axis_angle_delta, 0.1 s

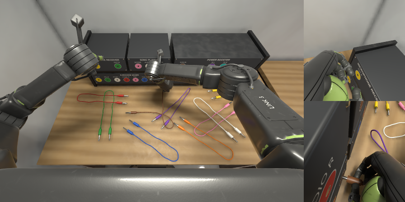R 564 -53 55, 41 28 -87, -7 -94 -33, 0, tips 16 38 105, 18 59 107, 6 45 63, -10 43 56, -22 42 51. L 527 242 272, 72 -24 -66, -17 -97 17, 14, tips 17 -26 106, 18 -67 108, 6 -43 75, -10 -40 66, -21 -39 60. Base. Head 0 58. Camera 89 1 640, 53 0 -85, 0 -100 0

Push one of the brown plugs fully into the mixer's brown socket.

right position: 1.2 0.0 0.2; rotation: -0.02 -0.98 -0.20 2.5; thumb: 0.7 2.6 -2.0; index: 0.7 -3.0 -2.5; middle: 0.0 0.0 0.0; ring: 0.0 0.0 0.0; little: 0.0 0.0 0.0
left position: 0.1 0.0 -0.1; rotation: 0.34 0.92 -0.21 0.1; gripper: 1.5; thumb: 0.0 0.0 0.0; index: 0.0 0.0 0.0; middle: 0.0 0.0 0.0; ring: 0.1 0.0 0.0; little: 0.1 0.0 0.0
base: 0.0 0.0 0.0
